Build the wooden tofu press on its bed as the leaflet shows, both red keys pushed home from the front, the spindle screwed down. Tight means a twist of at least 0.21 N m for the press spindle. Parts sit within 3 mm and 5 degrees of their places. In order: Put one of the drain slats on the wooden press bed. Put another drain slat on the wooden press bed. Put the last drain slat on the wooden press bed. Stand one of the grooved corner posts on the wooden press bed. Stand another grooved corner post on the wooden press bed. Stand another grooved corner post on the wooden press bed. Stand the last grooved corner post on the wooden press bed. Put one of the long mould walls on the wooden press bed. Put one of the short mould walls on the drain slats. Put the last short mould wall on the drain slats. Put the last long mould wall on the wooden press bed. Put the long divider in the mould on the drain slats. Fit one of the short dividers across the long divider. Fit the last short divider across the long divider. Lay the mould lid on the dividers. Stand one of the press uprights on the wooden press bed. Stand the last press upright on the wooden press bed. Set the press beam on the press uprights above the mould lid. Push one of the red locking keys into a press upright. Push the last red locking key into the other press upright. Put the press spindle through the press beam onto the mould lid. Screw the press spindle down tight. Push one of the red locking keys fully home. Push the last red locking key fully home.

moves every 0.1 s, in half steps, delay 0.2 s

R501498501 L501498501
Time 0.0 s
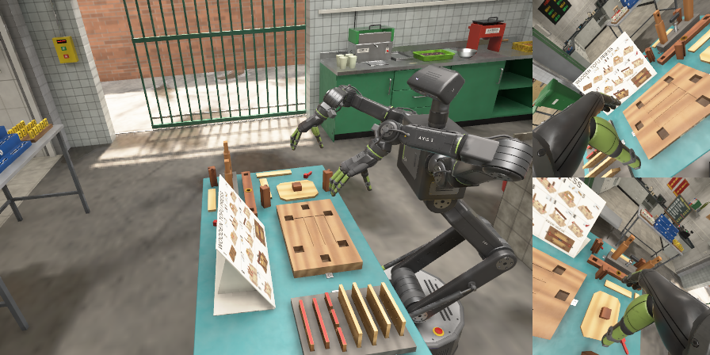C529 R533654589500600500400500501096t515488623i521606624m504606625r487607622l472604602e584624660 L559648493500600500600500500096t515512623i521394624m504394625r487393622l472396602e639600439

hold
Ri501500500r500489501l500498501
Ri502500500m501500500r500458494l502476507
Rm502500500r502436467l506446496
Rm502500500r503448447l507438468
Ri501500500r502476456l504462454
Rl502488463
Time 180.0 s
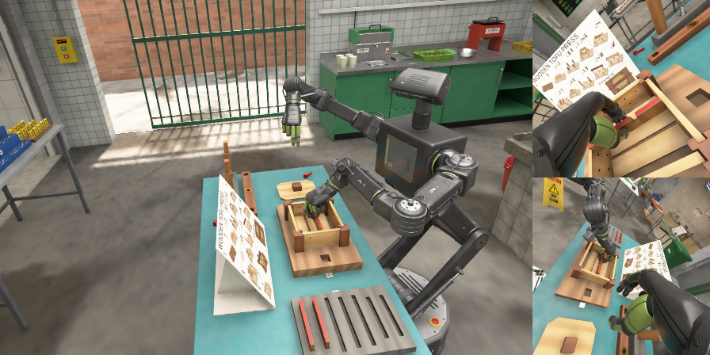C529 R521643585500600500487500401046t515516624i524577625m506577625r490540566l479539559e557629665 L533692521494600500599506514005t515463624i523443626m506443625r490457556l478459551e592650454

L503520500t500488496i499507497m500506497
Lt500496499i500502499m500502499
Lt500501500i500499500m500499500
Lt500503500i500497500m500497500
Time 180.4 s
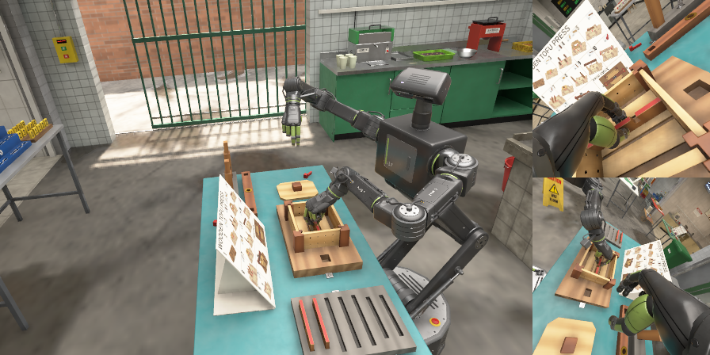C529 R521643585500600500487500401046t515516624i524577625m506577625r490540566l479539559e557629665 L533701521494600501599506513005t515464624i523443625m507443626r490457556l478459551e593654454

L501498499t500505500i500495500m500495500
Lt500506500i500493500m500493500r500502504l500501502
Lt500504500i500495500m500495500r500501504l500502505
Li500498500m500498500r500502507l500501504
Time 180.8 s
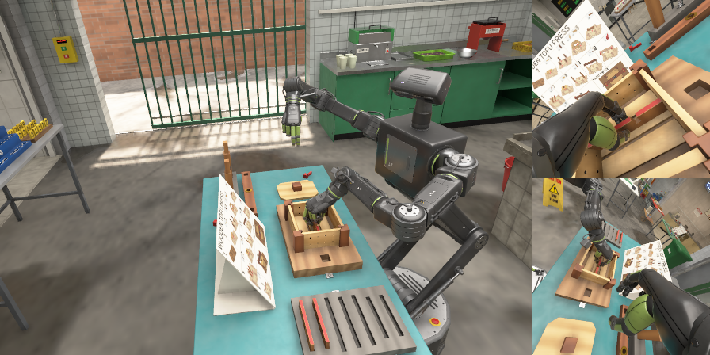C529 R521643585500600500487500401046t515516624i524577625m506577625r490540566l479539559e557629665 L533700521494600501599506513014t514468624i523439625m507439626r490457556l478459551e593655454

hold
Lt501500500r500500504l500500502
Lr500500502
Lr500500502
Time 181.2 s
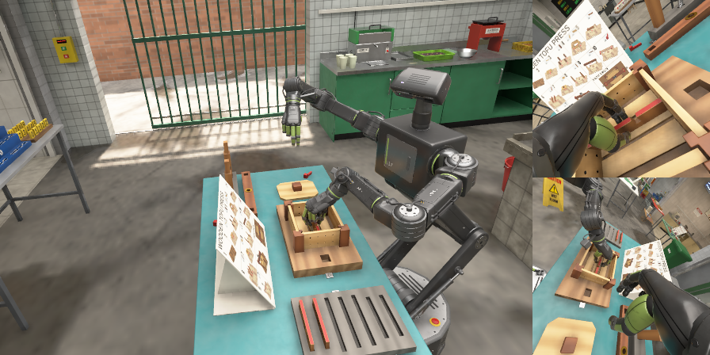C529 R521643585500600500487500401046t515516624i524577625m506577625r490540566l479539559e557629665 L533701521494600501599506513020t514470624i523436625m507436626r490460563l478460556e593655454

Ll501500502
L503494500r500500502
L503472497
L501450493l500500501
L495440463l500501501
L490442433
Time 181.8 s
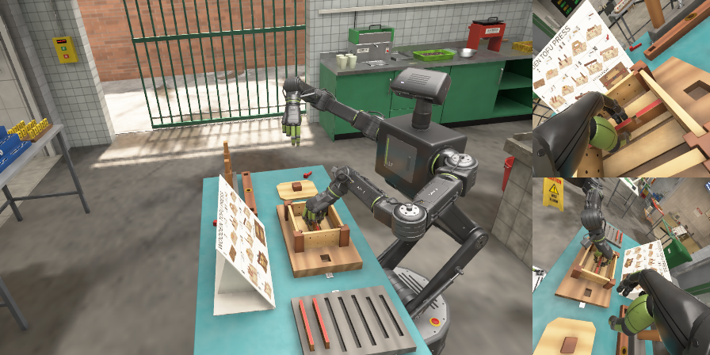C529 R521643585500600500487500401046t515516624i524577625m506577625r490540566l479539559e557629665 L533698521494600501599506513020t515471624i523436625m507436626r490459566l479460559e593654454

Re500502500 L486448405501500499500e551468452
L484458392
L480466386
L479474385499500499500
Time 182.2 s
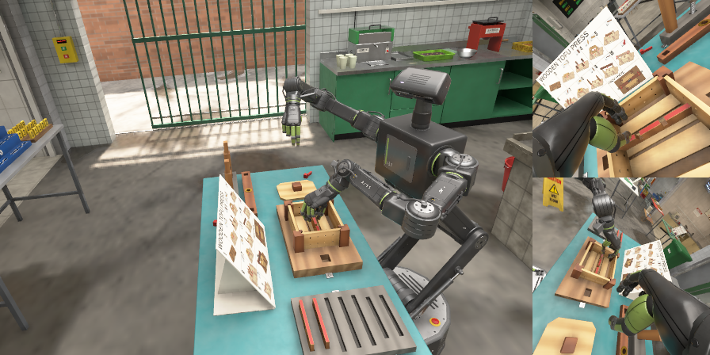C529 R521643585500600500487500401046t515516624i524577625m506577625r490540566l479539559e557629665 L530687508494600501599506513020t515471624i523436625m507436626r490459566l479461560e600647446

L480480381
L480486381
L482496382500498497500e537498479
L481502379e527498484
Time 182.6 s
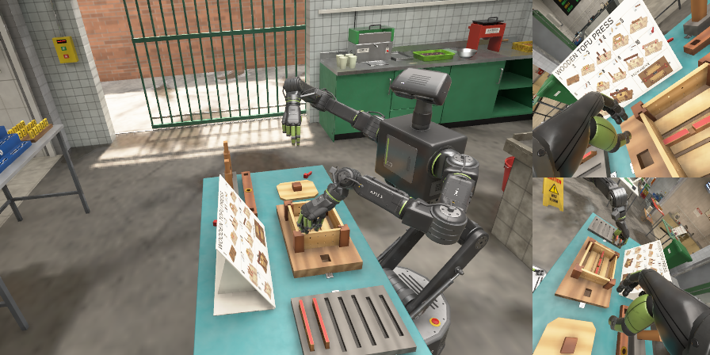C529 R521643585500600500487500401046t515516624i524577625m506577625r490540566l479539559e557629665 L526681483495600501599505513020t515471624i523436625m507436626r490459566l479461560e611645438

L480510381e523504489
L482520385
L482528385500500500500
L482536388499500499500
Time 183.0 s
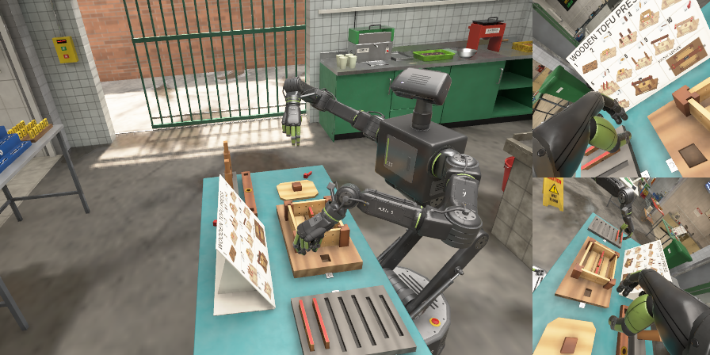C529 R521643585500600500487500401046t515516624i524577625m506577625r490540566l479539559e557629665 L522681461497600501599503513020t515471624i523436625m507436626r490459566l479461560e618646434

L481542395
L484546406
L489546428
L493542451499498499500
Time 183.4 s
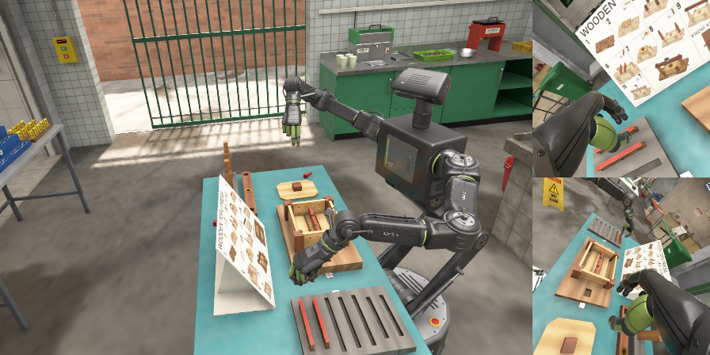C529 R521643585500600500487500401046t515516624i524577625m506577625r490540566l479539559e557629665 L516689434498600501599502513020t515471624i523436625m507436626r490459566l479461560e617649435

L497534476
L498522493499500501500
L501510501
hold
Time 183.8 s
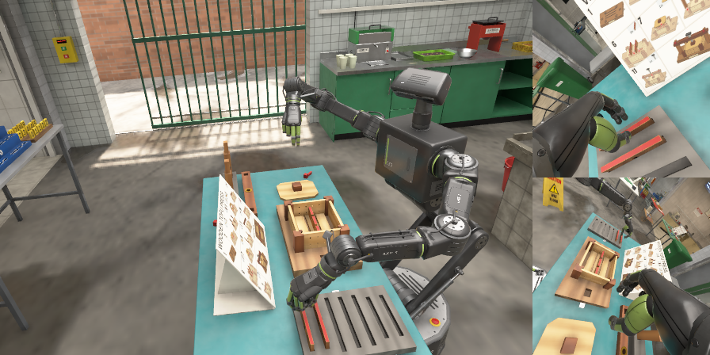C529 R521643585500600500487500401046t515516624i524577625m506577625r490540566l479539559e558629665 L514699422499600501599501514020t515471624i523436625m507436626r490459566l479461560e613654437

hold
hold
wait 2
L501498501
hold
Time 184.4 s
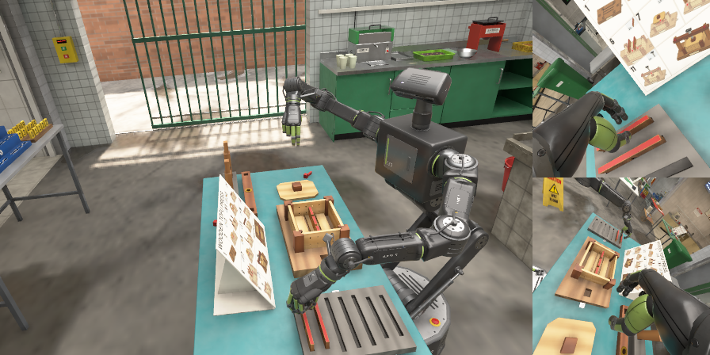C529 R521643585500600500487500401046t515516624i524577625m506577625r490540566l479539559e558629665 L514700422498600501599502513020t515471624i523436625m507436626r490459566l479461560e613654437

hold
L501520501
L503542503t500495500i500505500m500506500
L503544503e497514503
L501528501i500506500m500506500
L501512501t500496500i500506500m500506500
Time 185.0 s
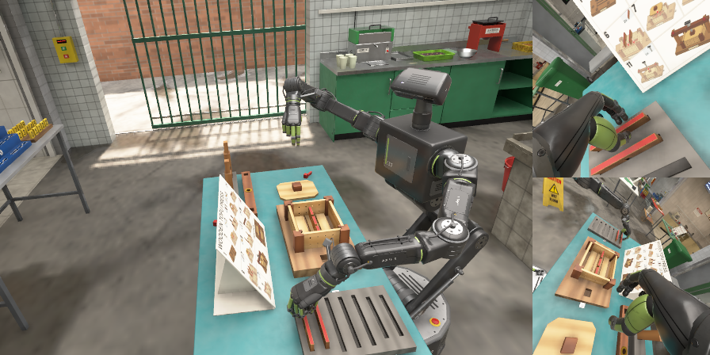C529 R521643585500600500487500401046t515516624i524577625m506577625r490540566l479539559e557629665 L514706422498600501599502513015t515468624i524438626m507439626r490459566l479461560e613657437

Lt500496500i500506500m500506500
Lt500501500i500506500m500501499
Lt500494498i499503499m499503498r500500499
L503500500t501487495i499505497m499506496r500500497l501500498
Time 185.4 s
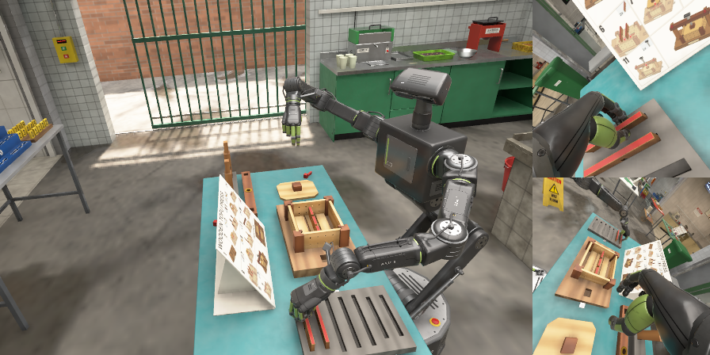C529 R521643585500600500487500401046t515516624i524577625m506577625r490540566l479539559e557629665 L514709422498600501599502513007t515466625i524444626m507444627r490459566l479461560e613658438

Lt502481493i498507496m499508496
Lr500500497l501500497
Li498509496m500509496r500500497l501500497
L501482501t502484495i498509497r500500497
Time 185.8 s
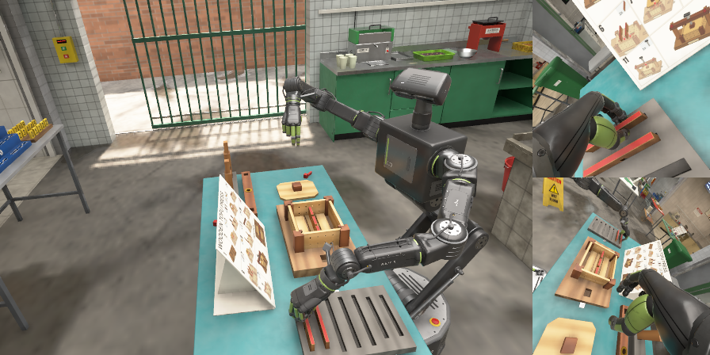C529 R521643585500600500487500401046t515516624i524577625m506577625r490540566l479539559e557629665 L514709422498600501599502513005t515464624i524444625m506444625r490460564l479461558e613658438

L503456503500502500500r500500497l500500498
L508436524500514500500r500500497l500500498
L519428557500532500500
L526436588499546499500r500499497l500499498
